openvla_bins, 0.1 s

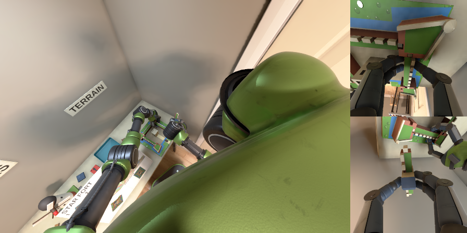R 5 36 834, -20 -24 95, -94 -24 -26, 19, tips 0 -18 145, 12 18 146, -12 17 146. L -148 65 980, 21 63 75, 53 -72 45, 13, tips 0 16 144, 12 -14 146, -12 -14 146. Base. Camera 1745, 0 -49 -87

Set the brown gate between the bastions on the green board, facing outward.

128 128 128 128 128 128 8 128 128 128 128 128 128 128 128 128 128 128 128 128 128 128 1 128 128 128 128 128 128 128 128 128 128 128 128
